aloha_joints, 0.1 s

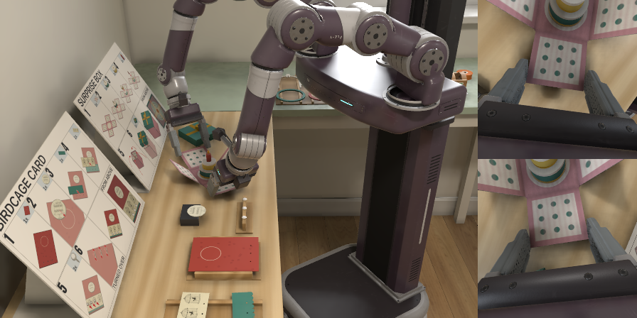R joints 24 60 12 90 48 43 24, 446 -236 825, 1 55 -83, 100 -2 1, 80. L joints -12 62 5 99 80 34 25, 450 -16 826, -1 -56 -83, -100 2 0, 80. Torso joints 739. Base. Camera 947 994 1592, -40 -75 -52, -88 48 -3
[-0.201, 1.081, 0.090, 1.730, 1.395, 0.594, 0.434, 0.85, 0.417, 1.044, 0.204, 1.575, 0.836, 0.757, 0.422, 0.85, 0.739, 0.000, 0.000, 0.000]

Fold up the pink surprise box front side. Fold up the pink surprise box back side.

[-0.225, 1.066, 0.081, 1.742, 1.377, 0.561, 0.475, 0.81, 0.396, 1.018, 0.209, 1.599, 0.836, 0.726, 0.429, 0.81, 0.739, 0.000, 0.000, 0.000]
